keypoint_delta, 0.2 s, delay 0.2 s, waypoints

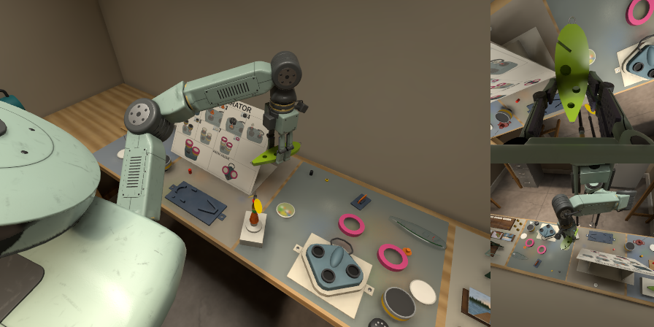R 97 494 593, 1 100 1, 50 1 -86, 50. Base. Camera 1568, 0 68 74, 100 -1 0

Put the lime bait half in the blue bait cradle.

R409494484479500468513499527 B500500500
